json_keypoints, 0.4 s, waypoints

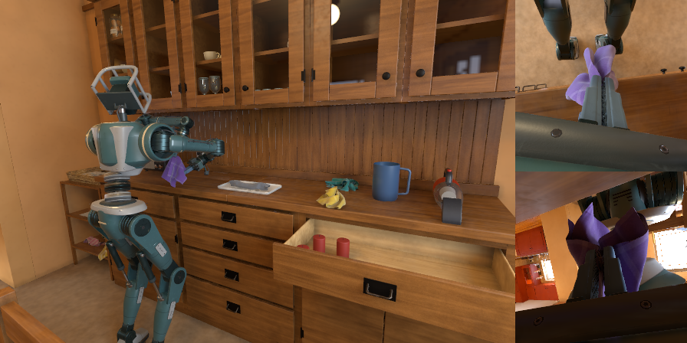R 356 -36 268, -86 30 -41, -32 -95 -3, 8. L 315 -24 385, -45 15 -88, 32 95 0, 2. Base. Camera -851 -1266 599, 85 50 -20, 50 -87 -3
{"right": {"points": [459.1, -72.2, 317.0, 360.3, -22.5, 268.3, 351.2, -49.3, 267.5]}, "left": {"points": [368.9, -41.0, 491.0, 318.9, -12.9, 385.0, 311.8, -34.2, 385.0]}, "base": [0.0, 0.0, 0.000]}

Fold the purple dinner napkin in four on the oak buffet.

{"right": {"points": [459.0, -72.3, 316.9, 360.4, -22.1, 268.3, 351.1, -49.7, 267.4]}, "left": {"points": [381.2, -46.5, 483.4, 318.3, -14.2, 386.0, 311.8, -33.1, 385.9]}, "base": [0.0, 0.3, 0.000]}
